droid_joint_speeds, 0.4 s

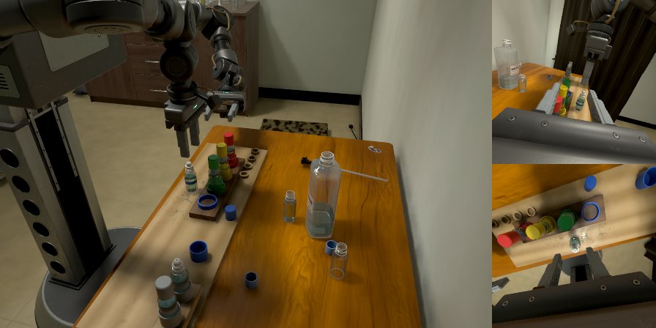R joints 103 6 -110 113 -68 5 16, 427 -51 145, 0 0 -100, -1 -100 0, 46. L joints 54 53 -98 111 12 24 -126, 445 95 159, 17 -99 0, -99 -17 0, 52. Torso joints 705. Base. Camera 794 -728 590, -26 79 -55, 95 31 -2

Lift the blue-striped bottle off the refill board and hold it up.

[-0.04, -0.01, -0.02, 0.04, 0.01, -0.06, 0.04, 0.58, 0.00, 0.00, 0.00, 0.00, 0.00, 0.00, 0.00, 0.53, 0.000, 0.000, 0.000, 0.000]
